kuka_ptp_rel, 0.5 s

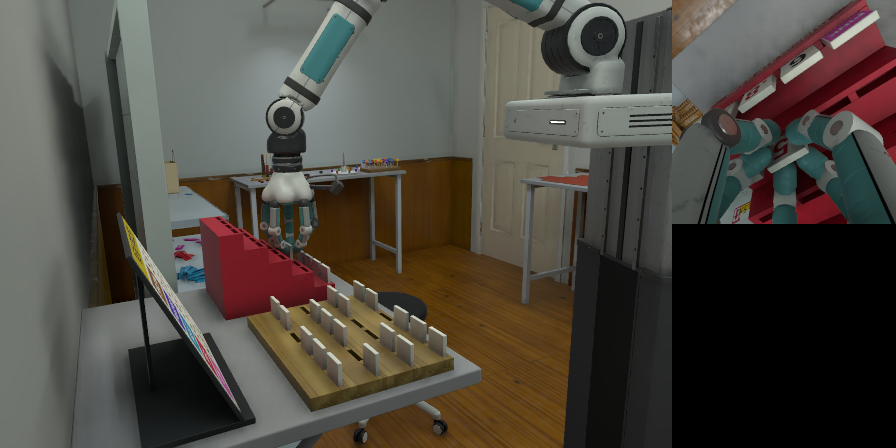R joints 1 52 92 1 34 -24, 636 -11 70, 2 1 -100, 93 37 2, 21, tips 0 -19 146, 17 -7 146, 10 15 146, -10 15 146, -17 -6 146. Torso joints 879. Camera 596 967 324, -5 -98 -22, -100 6 -3

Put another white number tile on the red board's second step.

PTP_REL {A1 -0.14, A2 -2.93, A3 1.38, A4 -0.04, A5 1.54, A6 0.19}
GRIP(29.7)
SET_index({index_x 1.1, index_y -0.1, index_z 0.2})
SET_middle({middle_x 1.5, middle_y 0.9, middle_z -0.1})
SET_ring({ring_x -0.6, ring_y 0.9, ring_z -0.1})
SET_little({little_x -0.1, little_y 0.4, little_z -0.2})
